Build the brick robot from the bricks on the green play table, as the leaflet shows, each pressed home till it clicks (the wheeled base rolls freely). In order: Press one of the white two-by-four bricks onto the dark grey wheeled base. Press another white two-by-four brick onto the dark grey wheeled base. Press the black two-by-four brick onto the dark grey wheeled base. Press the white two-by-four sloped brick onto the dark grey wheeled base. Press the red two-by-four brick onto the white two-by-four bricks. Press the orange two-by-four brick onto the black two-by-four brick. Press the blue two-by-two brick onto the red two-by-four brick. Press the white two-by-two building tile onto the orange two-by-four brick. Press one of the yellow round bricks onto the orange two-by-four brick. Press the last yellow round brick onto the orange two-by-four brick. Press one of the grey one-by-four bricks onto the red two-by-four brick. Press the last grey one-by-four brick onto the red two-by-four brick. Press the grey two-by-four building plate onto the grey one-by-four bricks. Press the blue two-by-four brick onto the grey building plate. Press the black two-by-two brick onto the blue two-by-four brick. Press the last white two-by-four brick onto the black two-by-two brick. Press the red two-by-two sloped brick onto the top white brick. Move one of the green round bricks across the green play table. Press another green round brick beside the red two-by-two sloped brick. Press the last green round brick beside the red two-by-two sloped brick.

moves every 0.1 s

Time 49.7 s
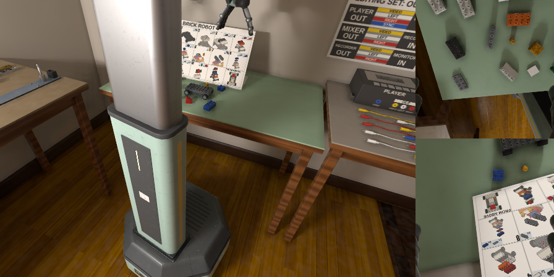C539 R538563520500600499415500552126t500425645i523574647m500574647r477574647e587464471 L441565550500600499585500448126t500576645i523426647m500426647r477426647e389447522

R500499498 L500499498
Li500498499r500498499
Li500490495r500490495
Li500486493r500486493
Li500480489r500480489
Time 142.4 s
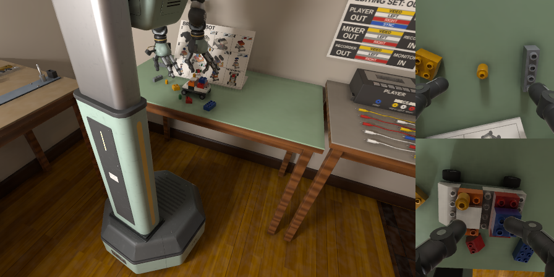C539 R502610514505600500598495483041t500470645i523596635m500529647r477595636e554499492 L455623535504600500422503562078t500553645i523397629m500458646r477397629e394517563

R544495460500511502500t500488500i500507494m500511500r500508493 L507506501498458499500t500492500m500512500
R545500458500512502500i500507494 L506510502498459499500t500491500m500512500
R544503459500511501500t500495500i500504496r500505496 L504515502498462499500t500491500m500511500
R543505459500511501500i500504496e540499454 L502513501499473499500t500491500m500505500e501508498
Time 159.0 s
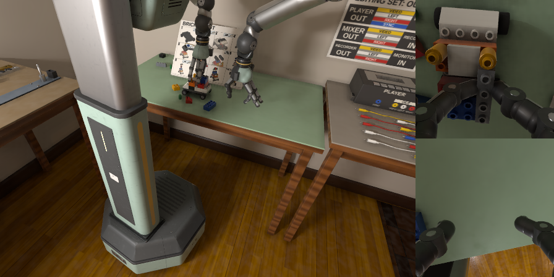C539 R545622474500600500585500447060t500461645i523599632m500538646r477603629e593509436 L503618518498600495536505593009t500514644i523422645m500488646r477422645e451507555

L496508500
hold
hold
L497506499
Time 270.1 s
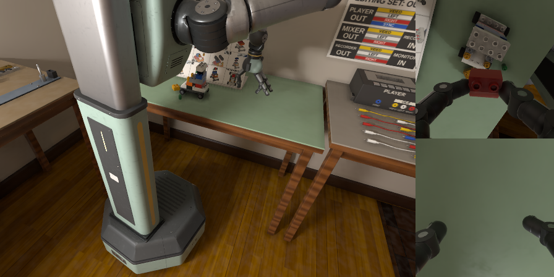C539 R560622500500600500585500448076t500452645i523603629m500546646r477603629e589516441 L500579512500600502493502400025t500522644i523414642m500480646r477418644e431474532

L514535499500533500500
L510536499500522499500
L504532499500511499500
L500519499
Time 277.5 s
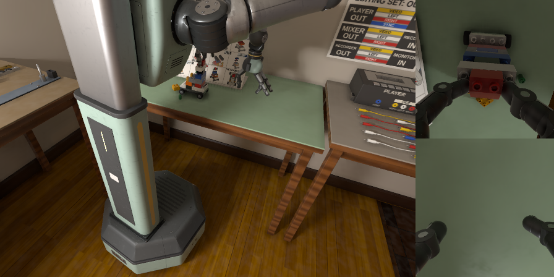C539 R560623500500600500585500448076t500452645i523603629m500546646r477603629e589516441 L504598512500600502465502406029t500525644i523412640m500478647r477417644e444482534

Lt500500499
L499497499t500502500m500498499
L499487499m500498499r500497498
L499478500t500502500m500498499
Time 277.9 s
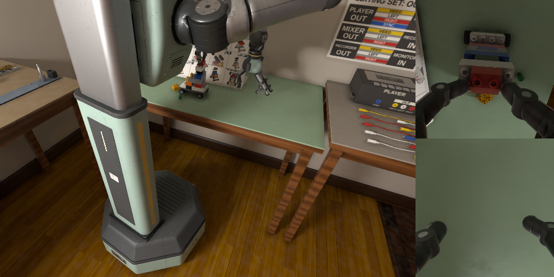C539 R560622500500600500585500448076t500452645i523603629m500546646r477603629e589516441 L504594512501600502465502406032t500526644i523411639m500476646r477412640e443481534

L498484500i500497498m500498500r500496497
L498494499t500501501i500492494m500498501r500494496
Lt500501501i500490493m500498501r500493495
Lt500501501i500491493r500492494
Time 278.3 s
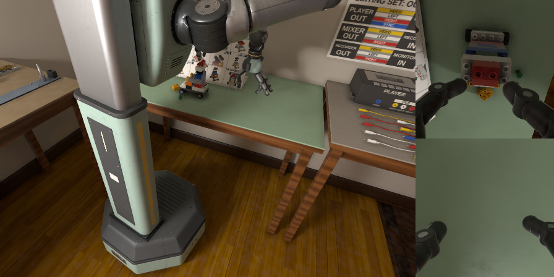C539 R560622500500600500585500448076t500452645i523603629m500546646r477603629e589516441 L504591512501600502465502406036t500527645i523404634m500474646r477406636e441479533

L500500499t500499500i500492494m500501500r500491492
L502500498499500500500t500496500m500505500
L503501498498500501500
L502501499t500496500m500505500
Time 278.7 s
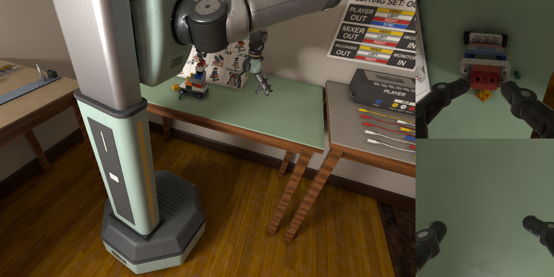C539 R560622500500600500585500448076t500452645i523603629m500546646r477603629e589516441 L505592512499600500465500406029t500525645i523397629m500478646r477402633e442479533

Lt500496500m500505500
Lt500496500m500505500
Lt500496500m500505500
Lt500496500m500505500
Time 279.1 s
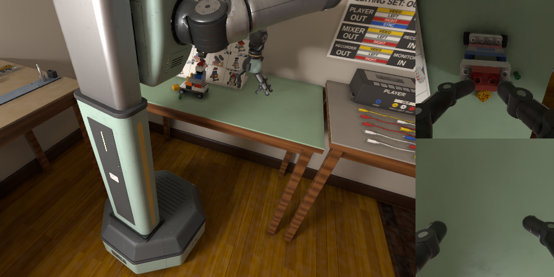C539 R560622500500600500585500448076t500452645i523603629m500546646r477603629e589516441 L505592512499600500465500406020t500521645i523397629m500483646r477402633e443480533

Lt500496500m500505500
Lt500496500m500505500
Lt500496500m500505500
Lt500496500m500505500
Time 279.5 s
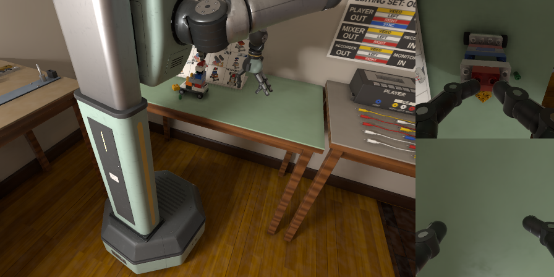C539 R560622500500600500585500448076t500452645i523603629m500546646r477603629e589516441 L505592512500600500465500406010t500517645i523397629m500489647r477402633e443480533

L498500499t500496500m500505500
L498503499t500496500m500505500
L498506499t500496500m500505500
L498507499t500496500
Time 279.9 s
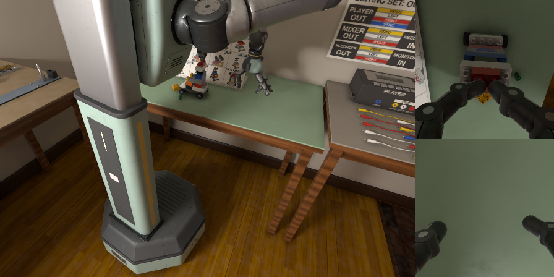C539 R560622500500600500585500448076t500452645i523603629m500546646r477603629e589516441 L505593512500600500465500406000t500513645i523397629m500494646r477402633e443480533

L497508498t500496500
L496508498t500496498m500505498
Lt500495498i500502502m500508496r500498498
L498507500t500495498i500504503m500510496r500499499
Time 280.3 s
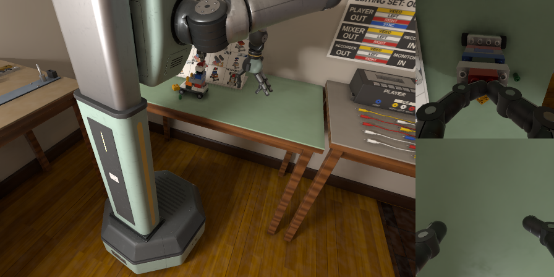C539 R560622500500600500585500448076t500452645i523603629m500546646r477603629e589516441 L505594511500600500465500406000t500510643i523398630m500497645r477403634e443481534

Lt500494498i500504504m500510495
Lt500494498i500504503m500511495r500499499
Lt500493498i500505504m500512494r500499499
L498505501r500499499
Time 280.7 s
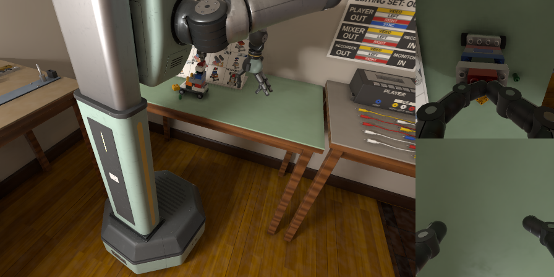C539 R560623500500600500585500448076t500452645i523603629m500546646r477603629e589516441 L505594511500600500465500406000t500509643i523403634m500497645r477405636e443481534

L498501502t500497499i500501501m500506497r500497498
L499498502t500504501i500495496m500495500r500494495
Lt500508502i500493494m500488502r500492494
L499499500m500488501r500493494
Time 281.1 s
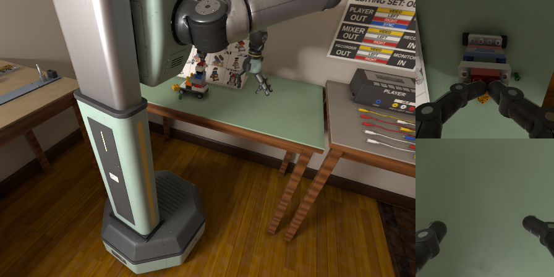C539 R560623500500600500585500448076t500452645i523603629m500546646r477603629e589516441 L505593511499600500465499406002t500513644i523400632m500493644r477401633e443481534

Lt500506501m500488502r500496497
L499498500i500498498m500489503r500497497
L499495500m500490503
L499492500m500491503r500498498
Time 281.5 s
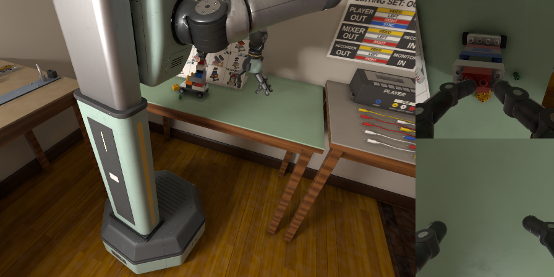C539 R560622500500600500585500448076t500452645i523603629m500546646r477603629e589516441 L505592511500600500465500406015t500518645i523398629m500484646r477400631e443480533

L499494500
L499497500m500501500
Lm500504499
hold
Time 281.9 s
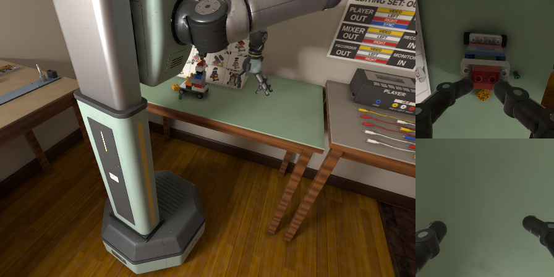C539 R560622500500600500585500448076t500452645i523603629m500546646r477603629e589516441 L505591511500600500465500406018t500518645i523397629m500482647r477399631e442479533

Lt500498500m500504499r500498498
Lt500495500m500506499
L498500500m500506500
Lt500495500m500505500
Lt500495500m500505500
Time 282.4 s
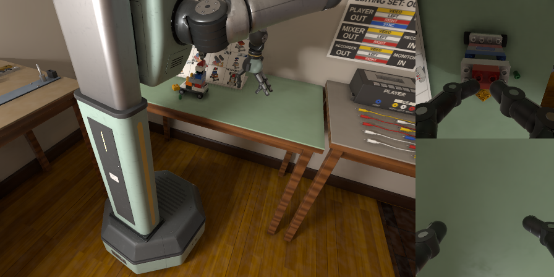C539 R560622500500600500585500448076t500452645i523603629m500546646r477603629e589516441 L505591512500600500465500406009t500514645i523397629m500487647r477400631e442479533

Lt500495500m500505500
Lt500495500m500505500
Lt500495500m500505500
Lt500497499m500505498r500498498
